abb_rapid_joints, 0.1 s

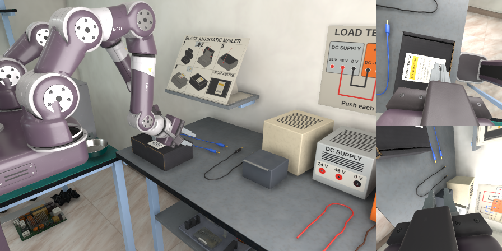R joints -4 36 38 117 4 -66 -90, 486 -175 159, 82 -1 -57, 57 0 82, 24. L joints -9 51 17 88 -121 -33 45, 480 17 110, 0 -47 -88, -100 1 -1, 5. Torso joints 776. Base. Camera -114 -851 579, 61 69 -38, 74 -68 -5
T_ROB_R: MoveAbsJ [-3.9,35.5,38.0,116.7,4.1,-65.7,-89.6], vmax, fine, tool0;
T_ROB_R: g_MoveTo 23.9;
T_ROB_L: MoveAbsJ [-9.0,51.4,17.0,88.5,-120.7,-32.6,44.6], vmax, fine, tool0;
T_ROB_L: g_MoveTo 5.1;
Set_torso [776.0];
Set_base [0.0,0.0,0.0];

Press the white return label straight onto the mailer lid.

T_ROB_R: MoveAbsJ [-3.9,35.6,38.0,116.7,4.2,-65.5,-89.6], vmax, fine, tool0;
T_ROB_R: g_MoveTo 59.9;
T_ROB_L: MoveAbsJ [-4.5,44.9,15.5,93.9,-126.5,-35.6,46.6], vmax, fine, tool0;
T_ROB_L: g_MoveTo 45.1;
Set_base [0.0,0.1,0.0];
